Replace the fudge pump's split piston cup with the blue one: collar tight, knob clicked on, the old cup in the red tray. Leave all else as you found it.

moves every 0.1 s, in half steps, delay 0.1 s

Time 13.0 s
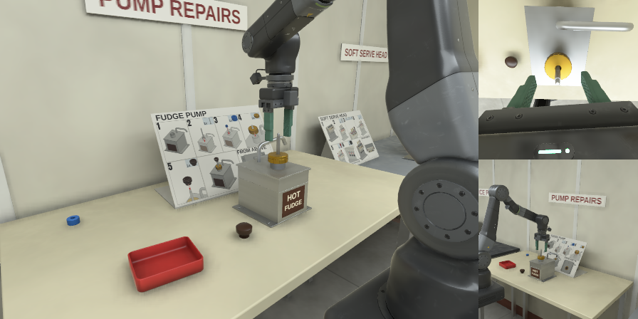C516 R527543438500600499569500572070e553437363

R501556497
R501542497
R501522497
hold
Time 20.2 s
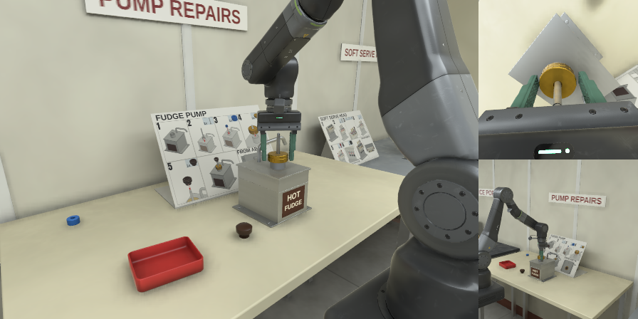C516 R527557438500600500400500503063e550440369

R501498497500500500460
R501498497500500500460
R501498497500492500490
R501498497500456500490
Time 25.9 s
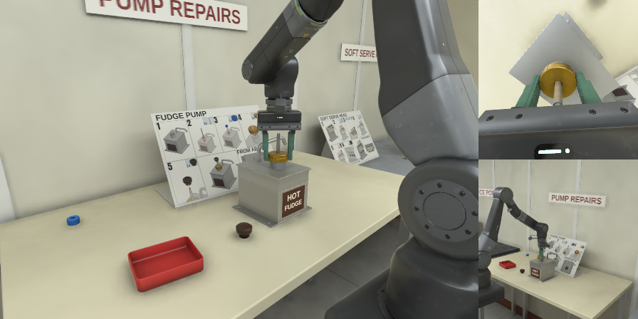C516 R527556438500600500400500496054e550440369

R501498497500402500500
R501498497500398500500
R501496497500398500500
R501496497500398500500
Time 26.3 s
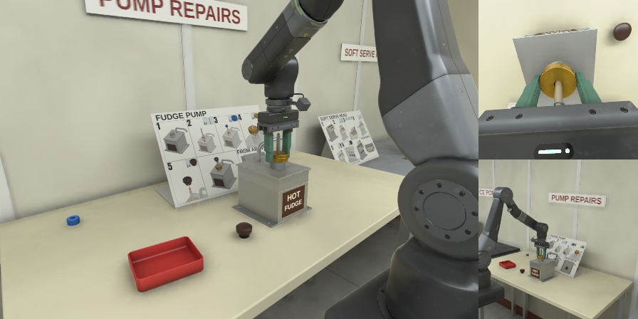C516 R527556438500600500429500430054e550440369

R501496497500396500500
R501496497500396500500
R501496497500398500500
R501496497500398500500
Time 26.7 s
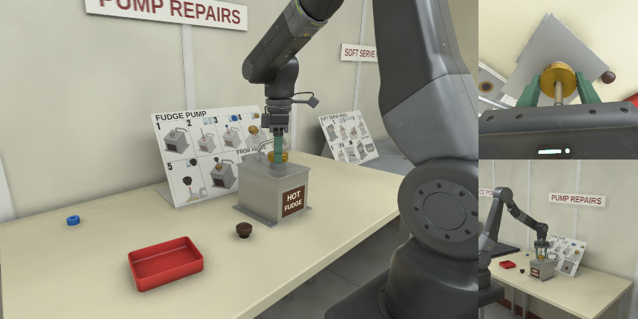C516 R527556438500600501499501400054e550440369

R502496499500398500500
R502496499500398500500
R502494499500398500500
R502494499500396500500
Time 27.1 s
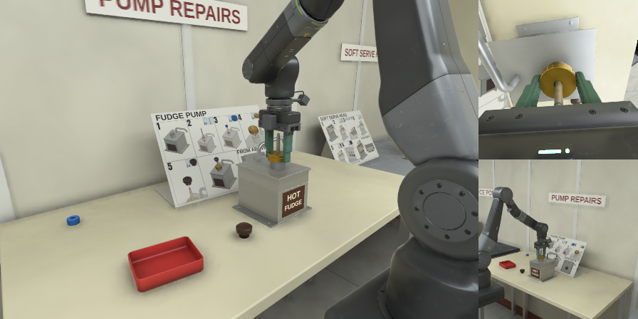C516 R527556438500600500569501428054e550440369

R502494499500396500500
R502494499500398500500
R502494499500398500500
R500494500500404500500
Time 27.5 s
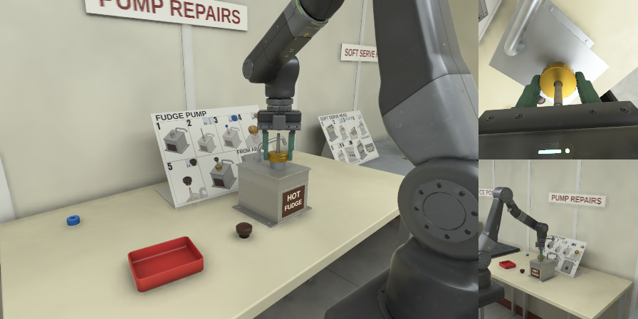C516 R527556438499600500600501497054e550440369

R500490500500440500500
R502490499
R501492497
R501492497502500499500
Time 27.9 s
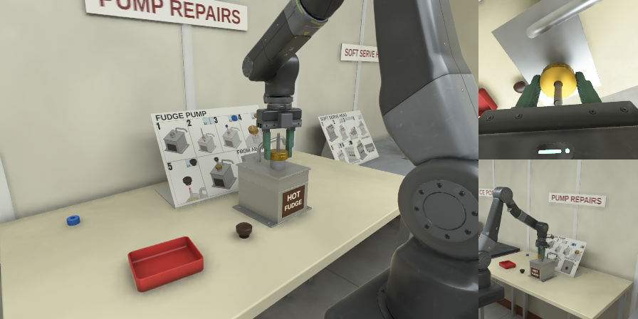C516 R527555438500600499594501533054e550440369

hold
hold
hold
R499478498
R499458498
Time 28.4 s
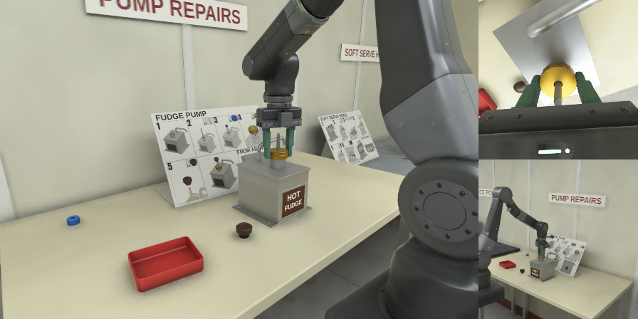C516 R527554438500600500594500533054e550439368

R501438497
R501426497
R502418499500506500500
R509420501498514501500
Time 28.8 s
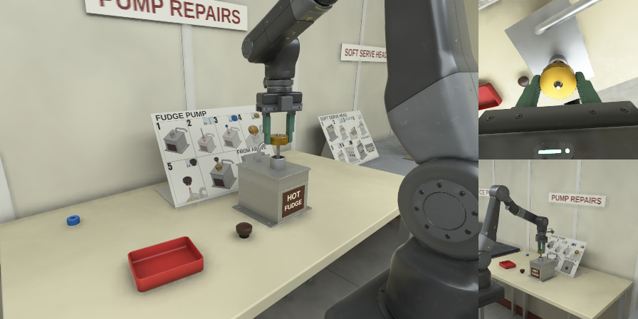C516 R527542438500600500594500533054e554437362

R535448509500530500500
R563482520500546500500
R575522524500546500500
R575554526500540500500
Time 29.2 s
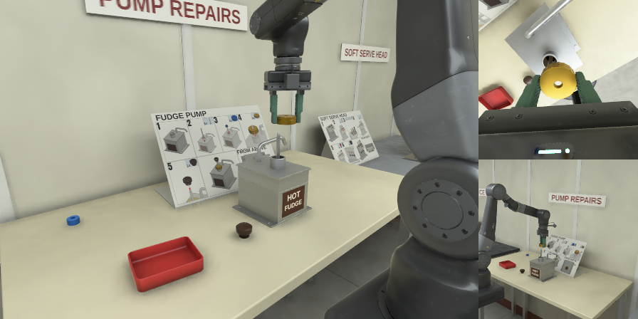C516 R534531440500600500599500511054e558435359

R575568526499538498500
R575570524499536498500
R570574522502536499500
R563578520502536499500
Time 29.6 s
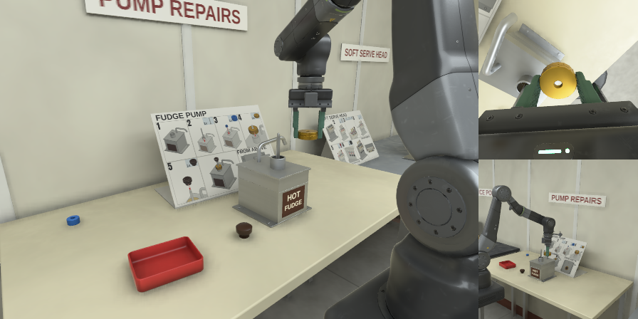C516 R550545447500600499598500482054e560438369

R555584516502536499500
R547592513502534499500
R538596510500532500500
R526598508499532498500
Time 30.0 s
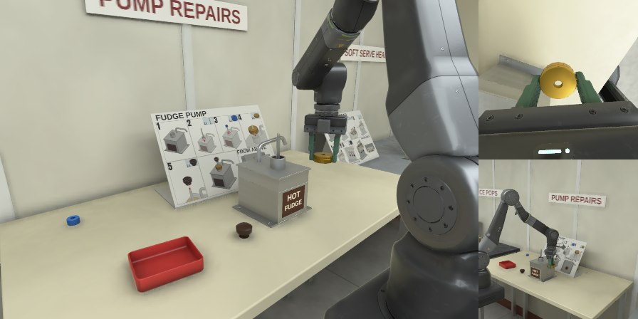C516 R562564451499600500590500456054e561444382

R517600505501530497500
R509594501502524499500
R503570497502516499500
R501544496500508500500
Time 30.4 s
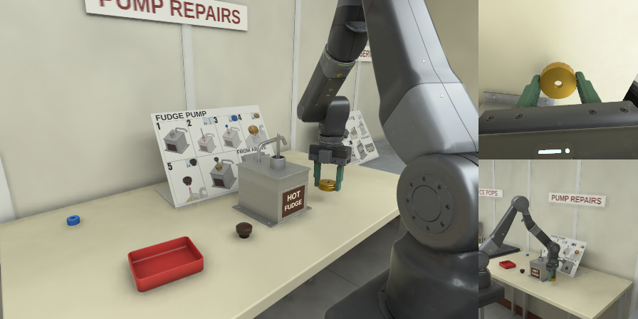C516 R567586453500600500578500437054e560453397

R499526496
R499518498500502500514
R499510498
hold
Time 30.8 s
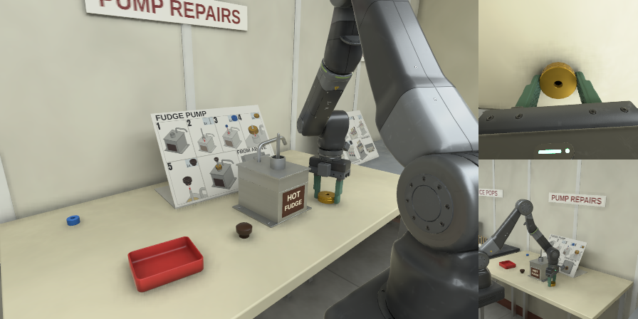C516 R567594453500600499575500434054e559458402

hold
hold
hold
hold
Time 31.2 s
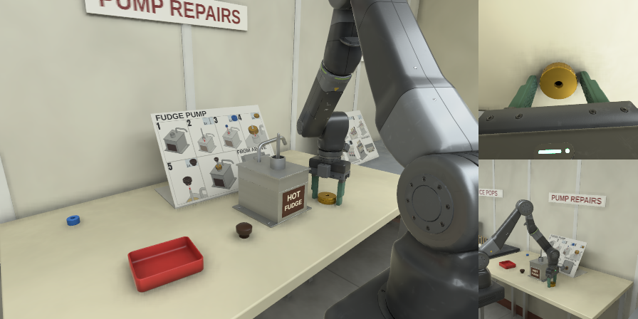C516 R567594453500600500575500434068e559458403

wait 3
R499498496
hold
R499498496
hold
hold
R499480498
R499460498500500500476
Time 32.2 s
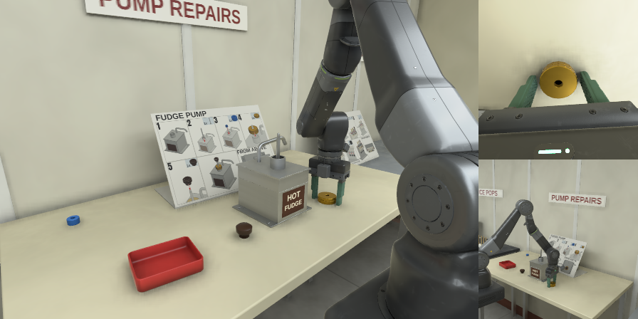C516 R567594453500600499575500434068e559458403

R494434496502498499500
R485416493
R467410486500498500500
R451416482
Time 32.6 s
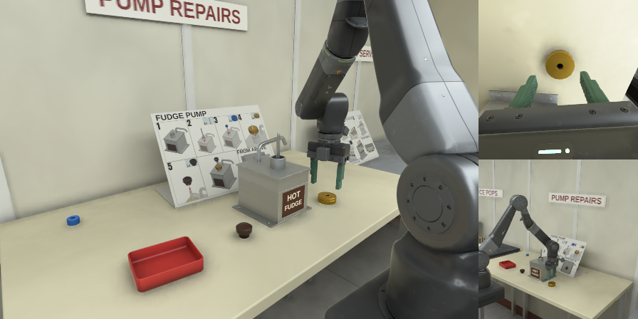C516 R564579452500600500576500435062e560451393

R441420479498498501500
R440422475
R440422475500498500500
R441422477501496502500
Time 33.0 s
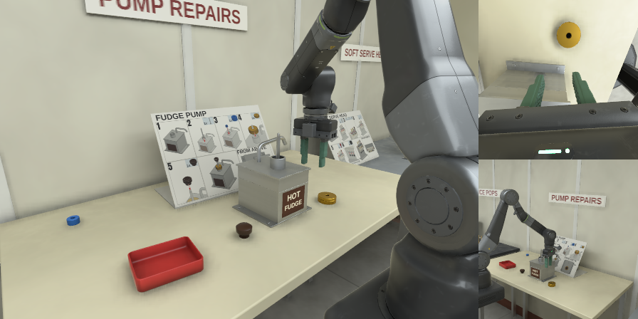C516 R552561447500600500577500436044e558443379

R441422479
R441422477500498500500
R441422477
R441426477498498501500
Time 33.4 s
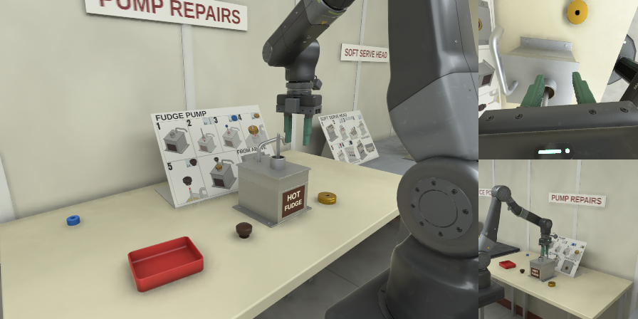C516 R538544442500600501578500437044e557438366

R443450478498496501500
R449480482
R471520489
R490550495
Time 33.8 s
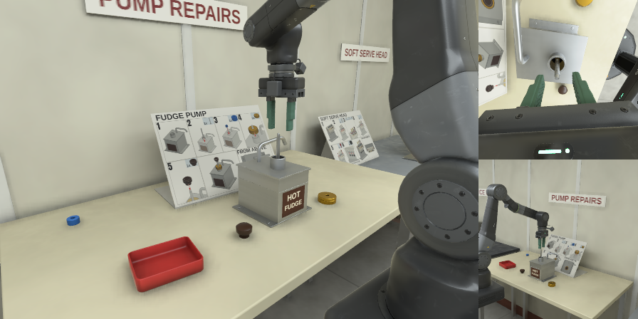C516 R527536438500600500579500439044e556436360

R501556497
R502542499
R501522497
hold
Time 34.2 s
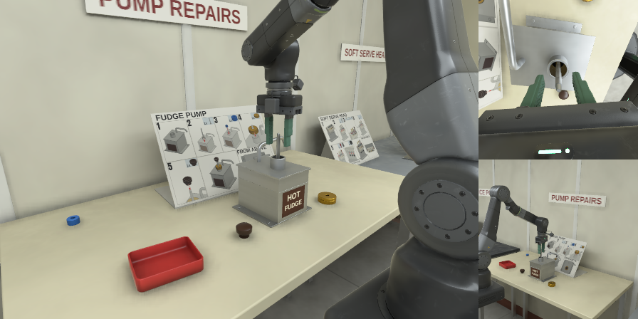C516 R527547438500600500579500439044e553438364

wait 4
R502498499
hold
R502500499
hold
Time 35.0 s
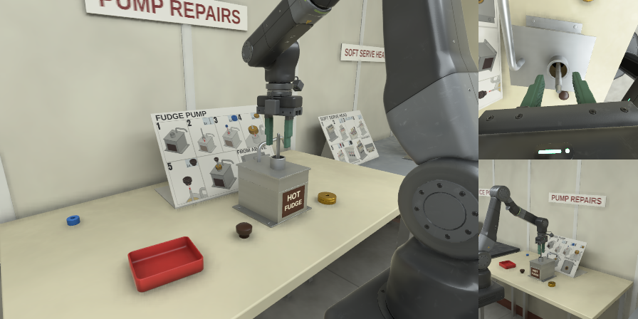C516 R527547438500600500579500439044e552438365

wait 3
R501498497500500500460
R501498497500500500460
R501498497500500500460
hold
hold
R501500497500500500471
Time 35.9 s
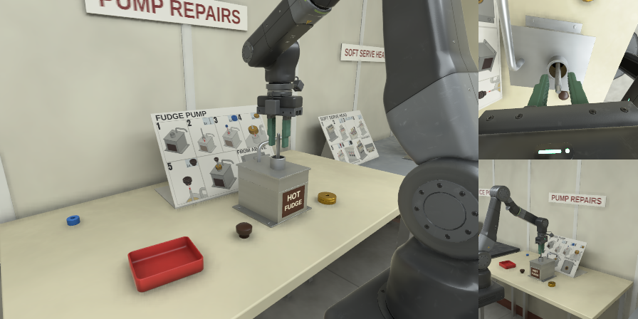C516 R527547438500600500579500439019e553438365

hold
hold
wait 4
R501480497
R501460497
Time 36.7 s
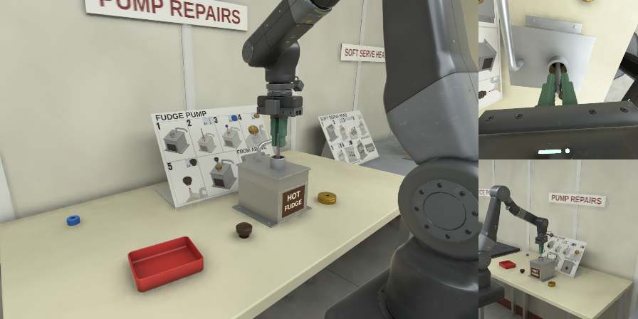C516 R527547438500600500579500439009e553438365

R499440498
R499428498
R501420497
R496422495500498500500
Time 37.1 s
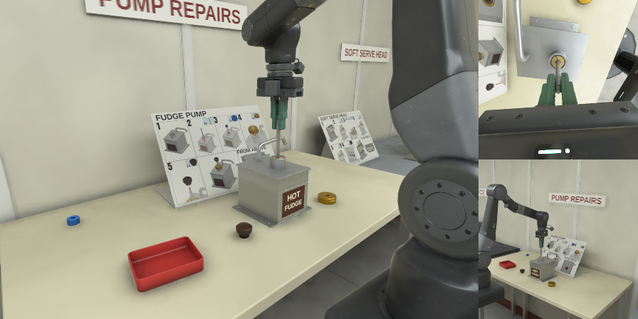C516 R527533438500600500579500439009e555436360

R472440487
R446470479500496500500
R431514474
R428552471501498502500
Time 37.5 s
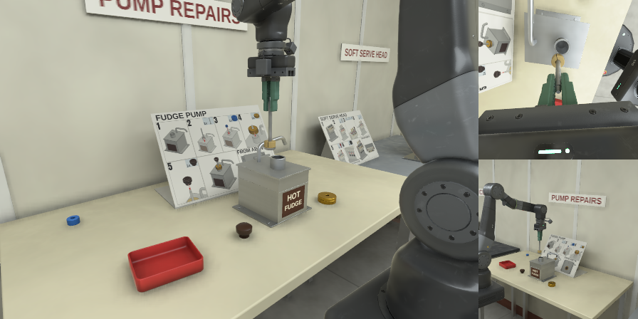C516 R519523435500600500580500441009e556435355

R427570469501498502500
R427570469500498500500
R428570471500498500500
R428570471
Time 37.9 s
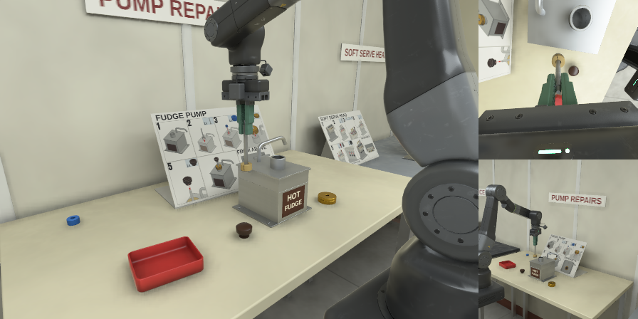C516 R503538428501600500581499442009e548437358

R428568471501498502500
R430568470501496502500
R442576474
R457580481498498501500
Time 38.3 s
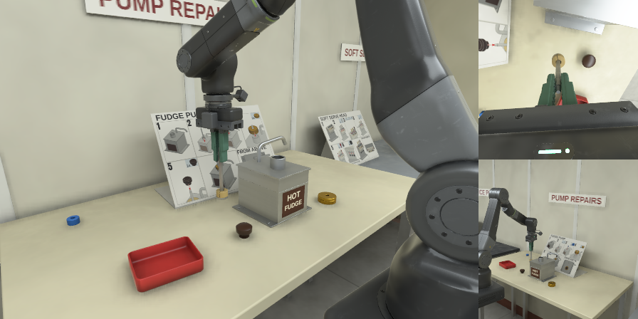C516 R487554422500600500582500443009e536442362

R480566490
R496544495
R503526497
R502518499503500501537
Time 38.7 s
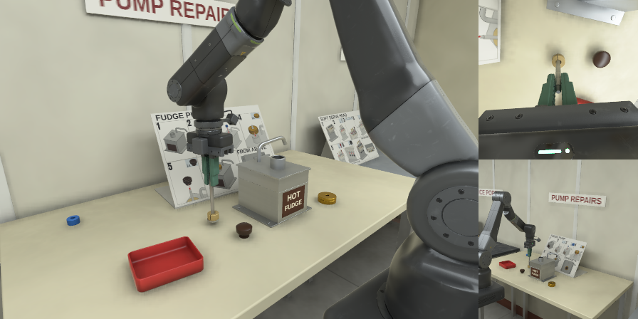C516 R483567420500600499583499444009e527447366

hold
R502502499
hold
hold
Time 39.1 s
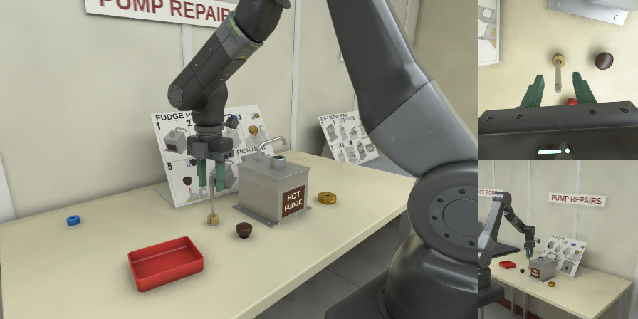C516 R483569420500600500583500444046e526448367

hold
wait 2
R502502499509500495500
R503508501517500488500
R502514499524500483500
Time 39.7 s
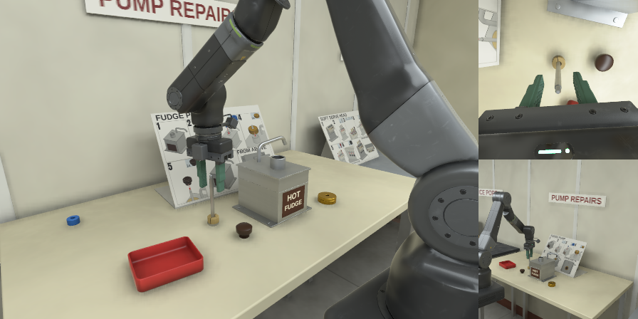C516 R483570420503600504583500444046e525448367

R503514501527500482500
R504514501529500481500
R504514501529500481500
R503514501527498480500
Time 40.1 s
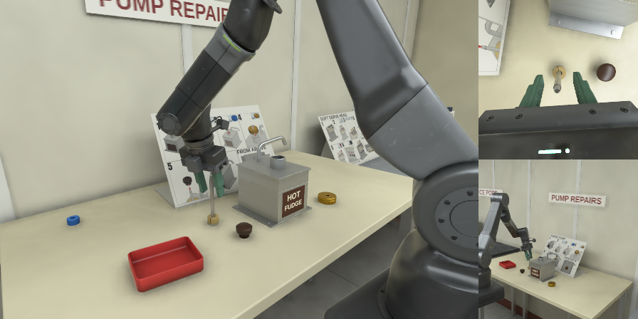C516 R483573420517596524583500444046e520450363

R502516499527498482500
R504532499524500485500
R502544499517500489500
R503546501509500495500
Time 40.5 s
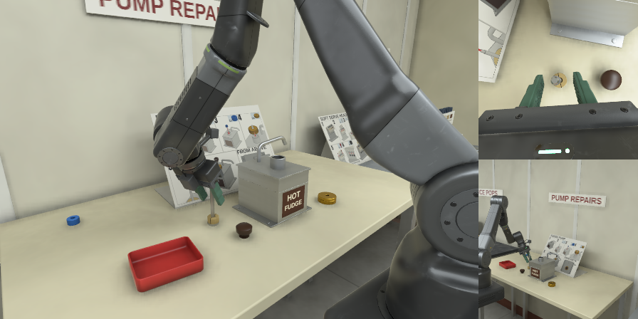C516 R483579421528586542583500444046e511455362

R502538499504500499500
R504522499
hold
hold
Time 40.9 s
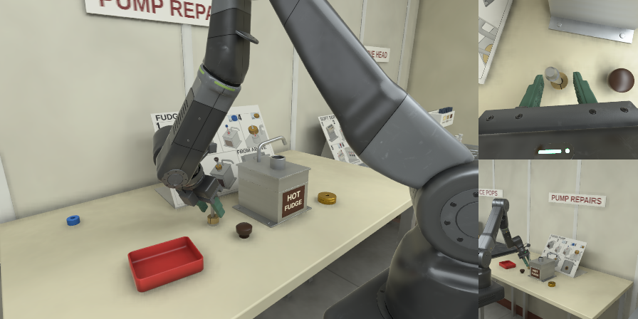C516 R483586421529585544583500444046e505460364

hold
hold
hold
R503498501
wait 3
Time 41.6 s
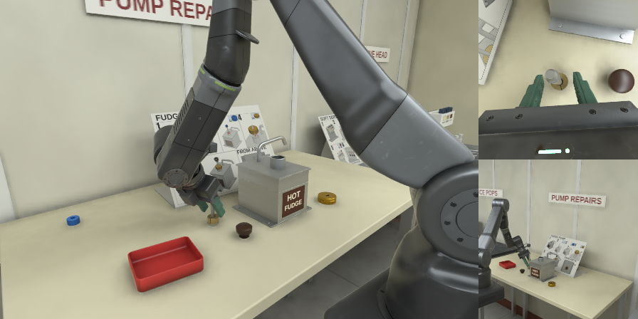C516 R483586421529585544583500444046e505460364

R503508497
R503518497
R503522497
R504520499
hold
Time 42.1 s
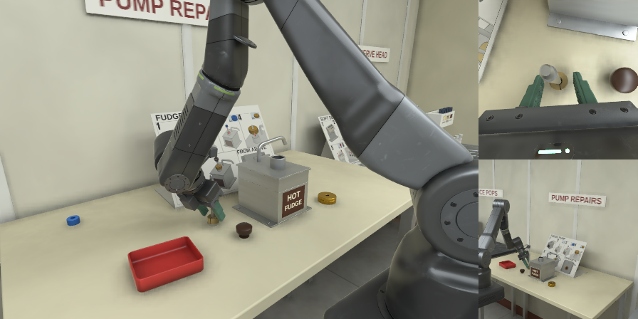C516 R483589421529585544583500444046e503462365

R502502499
hold
R502498499500500500460
R502498499500500500460
R502498499500500500460
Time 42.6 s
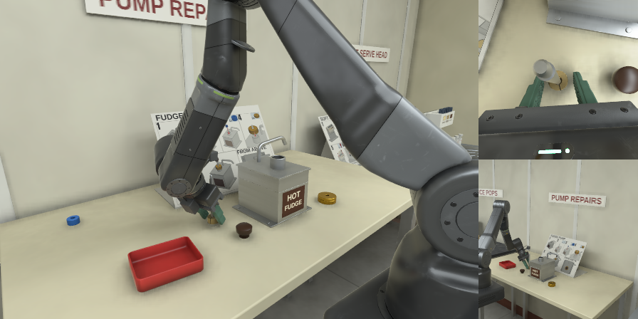C516 R483591421529585544583500444046e503463365

R502498499500500500464
hold
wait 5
R502482499
R502466499
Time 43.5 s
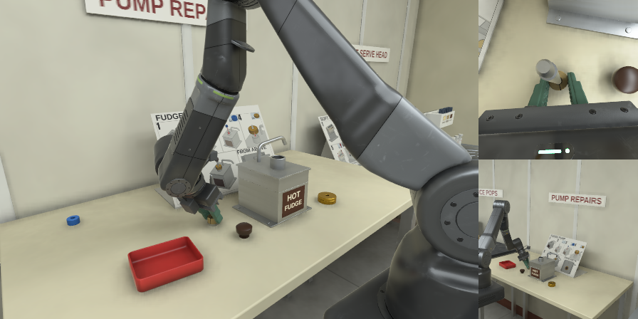C516 R483591421530585544583500444029e502463365

R504452499
R504444499
R502440499
R502440499
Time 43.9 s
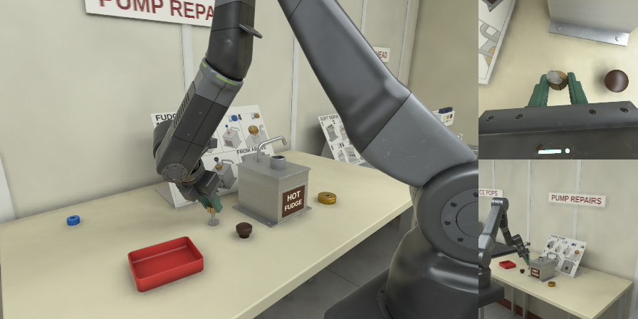C516 R483582420529585544583500444029e508457362

R503440501
R503440501
R503440501
R502442499
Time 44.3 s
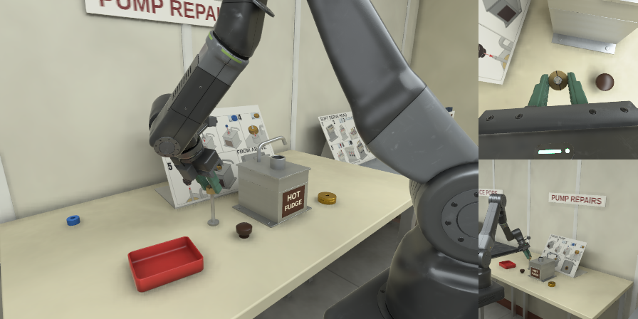C516 R483569421529585544583500444029e515451358

R502448499
R504460499
R504478499
R502492499
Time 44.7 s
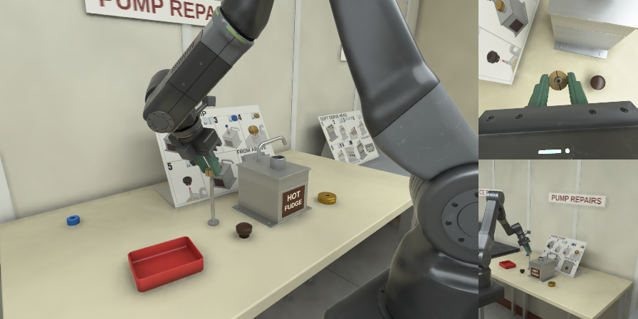C516 R483558421529585544583500444029e521447356

hold
hold
R501482497
R497470491
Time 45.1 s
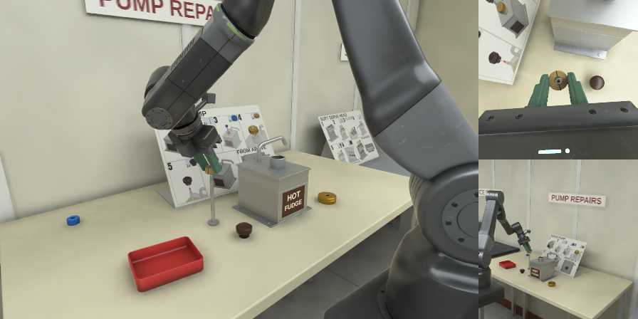C516 R483557421530585544583500444029e522446355

R487488464
R476516439
R469536426
R466546425
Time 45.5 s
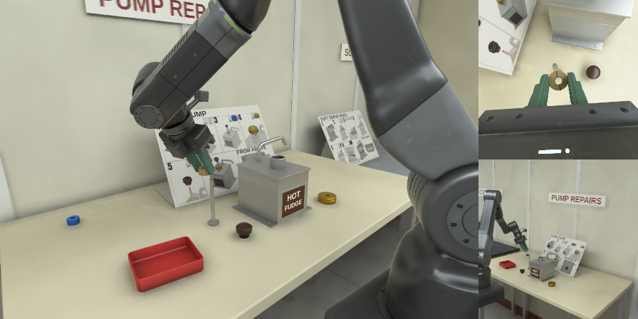C516 R479556411530585544583500444029e521445351

R467552427
R469552426
R471552425
R469552426
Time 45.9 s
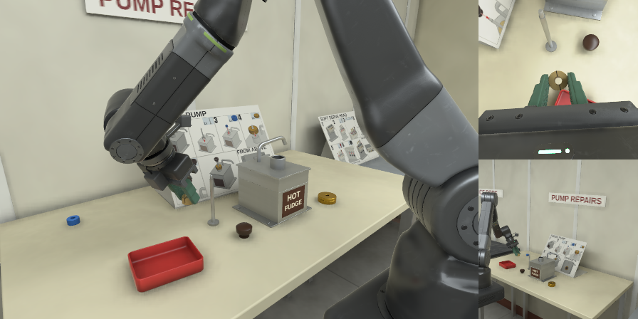C516 R472568395530584545583500444029e512450345

R470550428
R471548432
R478538446
R485524465
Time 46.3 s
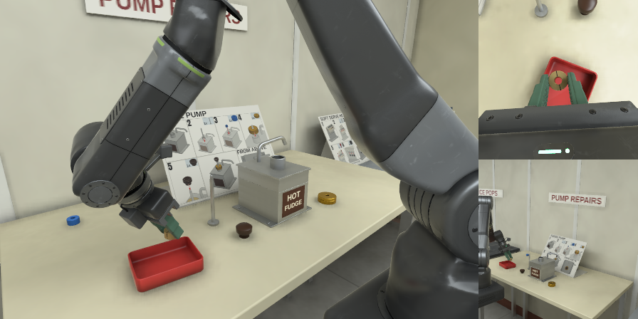C516 R465579380530584544583500444029e503456337

R494510483
hold
hold
hold
R501514497
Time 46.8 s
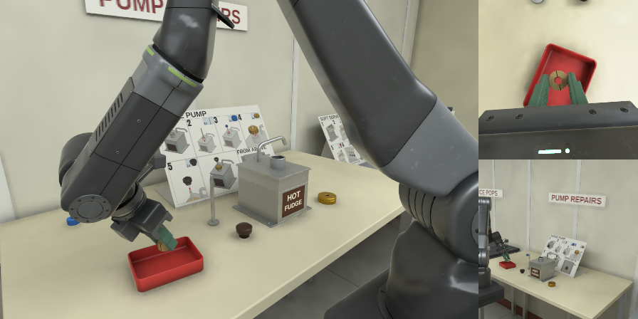C516 R464581376530585544583500444029e500459335

R501532496
R501540496
R501536497
R502528499
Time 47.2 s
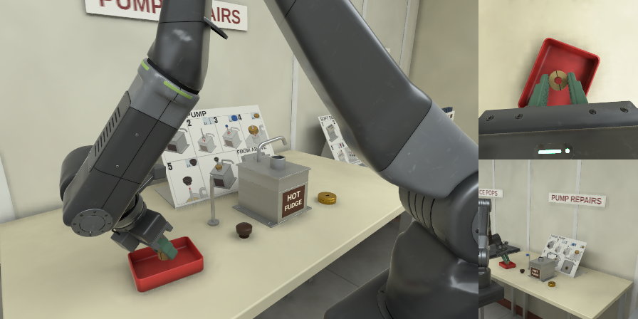C516 R464587376530585544583500444029e496462334

R502518499500500500510
R502508499
R502502499
hold
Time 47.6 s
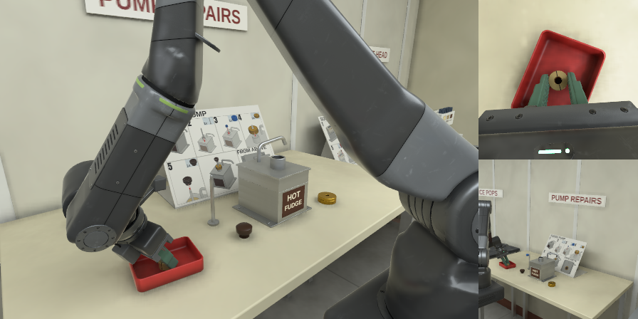C516 R463592375530585544583500444034e493465334

hold
hold
R504480501
R503458501500498500507
R494436506501496502500
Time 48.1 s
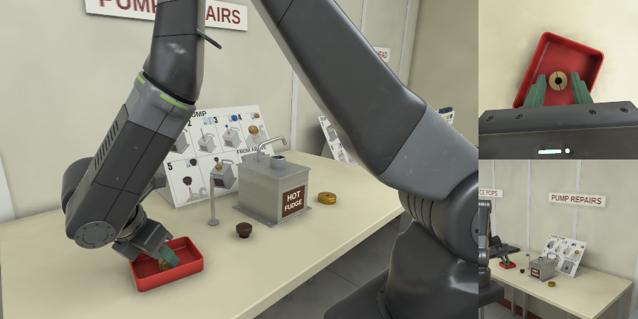C516 R464589376530585544583500444039e494464334

R480428516501490502500
R455452535500476500500
R428484554499464498500
R414504563500458500500
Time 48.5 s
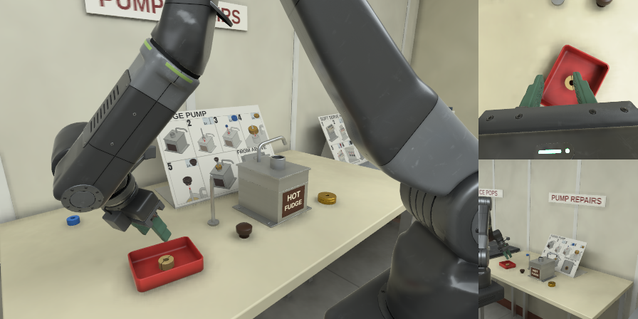C516 R456578381523585548590500456046e500458336

R414510563501456502500
R416510560501456502500
R414510561500456500500
R414510561501456502500
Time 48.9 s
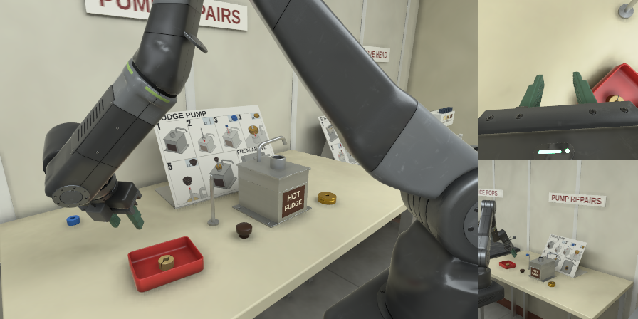C516 R436580394507585552599500487046e494465342

R414510561501456502500
R413508559501456502500
R413510559501456502500
R414510557501456502500
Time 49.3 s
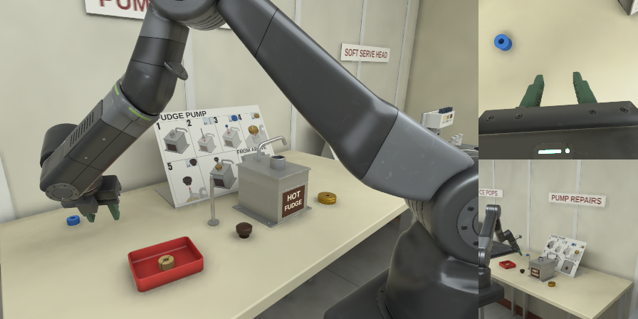C516 R417582407490585552598499519046e489473349

R414510557501456502500
R414508557499456503500
R420508555499458503500
R437506544501466502500
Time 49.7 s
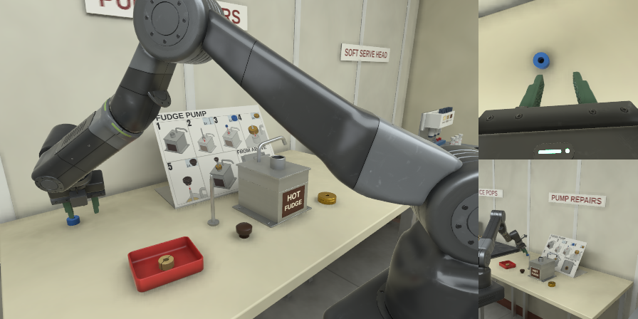C516 R398584419474585546587500550046e483484357

R457504528501478502500
R479500512501488502500
hold
hold
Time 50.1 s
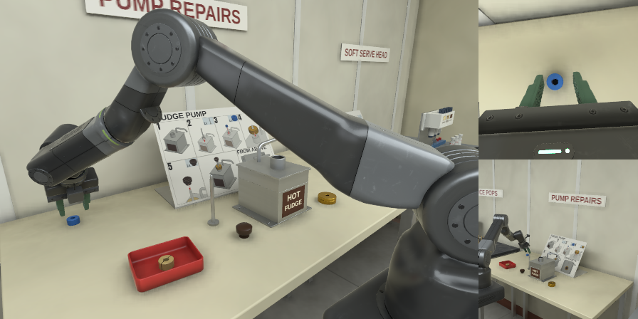C516 R389586425468585542579500562046e480492362

hold
R499512496
R495524493
R496530495
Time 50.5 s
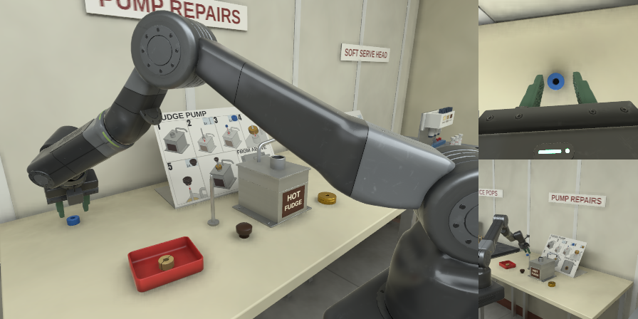C516 R389588424467585542579500562046e479492362

R499526498
R502516499
hold
hold
